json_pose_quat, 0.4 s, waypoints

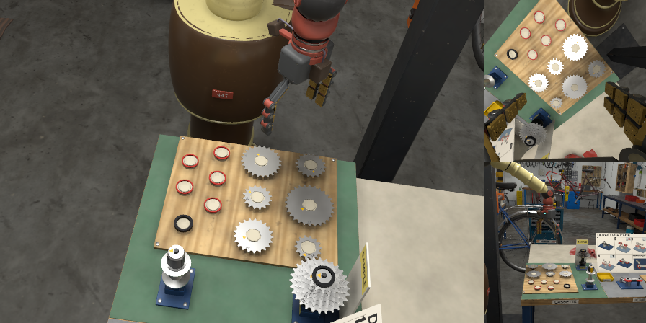R 564 158 274, 0 0 -100, -75 66 0, 132. Base. Camera 1315 48 1023, -64 2 -77, -8 99 10
{"arm": {"position": [0.564, 0.158, 0.274], "rotation": [0.002, -0.411, 0.912, -0.001], "gripper": 0.132}, "base": [0.000, 0.000, 0.000]}

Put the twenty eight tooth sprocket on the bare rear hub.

{"arm": {"position": [0.584, 0.223, 0.151], "rotation": [-0.001, -0.358, 0.934, 0.002]}}
